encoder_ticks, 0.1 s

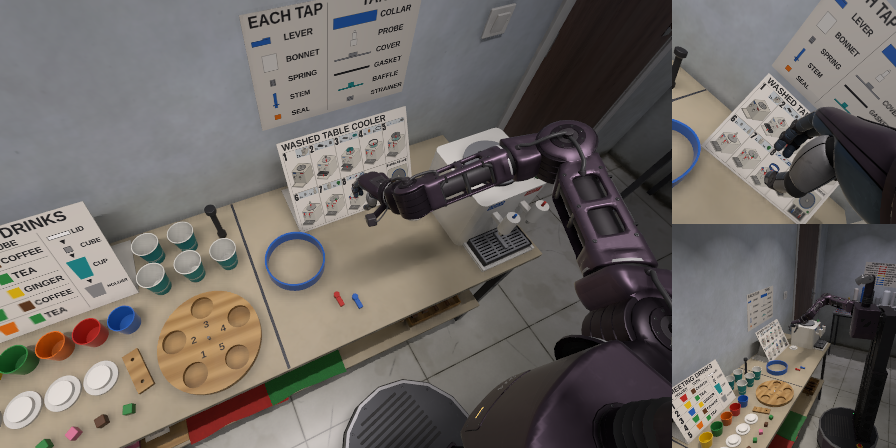R joints 95 44 -114 110 33 -66 99, 572 -147 303, 21 0 -98, 96 -18 21, 24, tips 13 21 105, 20 58 105, 5 58 105, -8 34 56, -18 33 50. Torso joints 787. Base. Camera 231 226 988, 40 -35 -85, -62 -78 2
3134,2546,752,3302,2429,1303,3175,24,13,21,105,20,58,105,5,58,105,-8,34,56,-18,33,50,787,0,0,2048

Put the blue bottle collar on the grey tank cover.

3135,2550,752,3305,2427,1304,3176,24,13,21,104,20,58,105,5,58,105,-8,34,56,-17,33,50,787,4,11,2056
